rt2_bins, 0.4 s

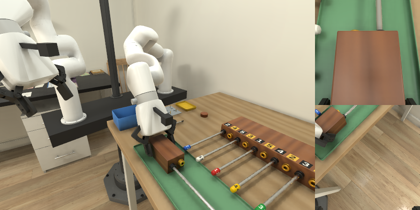R 519 -441 232, 40 26 -88, 53 -85 0, 89. L 620 -191 34, 50 -7 -86, -15 -99 0, 78. Camera 954 -468 371, -72 57 -40, 63 77 -3

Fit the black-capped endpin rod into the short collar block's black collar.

0 128 128 128 128 128 128 0 110 130 159 128 128 128 32
